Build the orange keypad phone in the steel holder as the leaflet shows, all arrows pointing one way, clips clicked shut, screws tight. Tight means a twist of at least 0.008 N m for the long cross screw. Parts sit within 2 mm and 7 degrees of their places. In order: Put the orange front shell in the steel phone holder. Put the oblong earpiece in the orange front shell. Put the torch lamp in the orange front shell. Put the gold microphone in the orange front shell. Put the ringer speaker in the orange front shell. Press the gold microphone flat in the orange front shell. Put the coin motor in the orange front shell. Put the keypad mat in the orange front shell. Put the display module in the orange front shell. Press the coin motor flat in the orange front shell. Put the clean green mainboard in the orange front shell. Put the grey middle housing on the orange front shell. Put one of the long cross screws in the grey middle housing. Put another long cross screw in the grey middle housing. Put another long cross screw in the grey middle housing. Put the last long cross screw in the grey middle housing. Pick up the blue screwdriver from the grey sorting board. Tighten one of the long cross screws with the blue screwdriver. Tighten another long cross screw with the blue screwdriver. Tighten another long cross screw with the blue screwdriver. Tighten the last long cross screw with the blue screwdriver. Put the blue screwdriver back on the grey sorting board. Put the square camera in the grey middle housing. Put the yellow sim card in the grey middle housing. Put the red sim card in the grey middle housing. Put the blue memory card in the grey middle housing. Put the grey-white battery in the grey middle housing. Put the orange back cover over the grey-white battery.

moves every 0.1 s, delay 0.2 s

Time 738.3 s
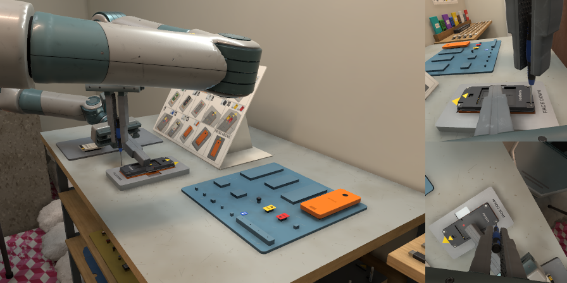C519 R444581473500600500401500513012e508526419 L460596475565533432428500431000e332563529

R499500499500514500500
R499500499500537500500
R500500499500557500500
R500500499500566500500e500501499
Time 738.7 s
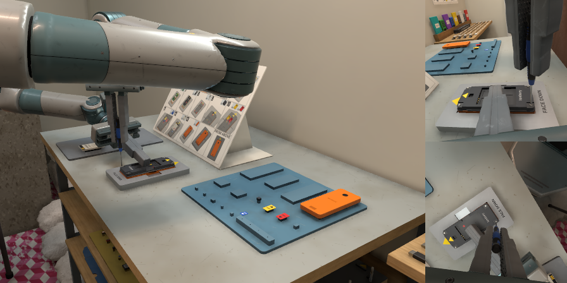C519 R444581473500600500403500523012e508527419 L460596475565533432428500431000e332563529

R500500499500569500500
R499500499500570499500
R499500498500570499500
R499500498500570499500
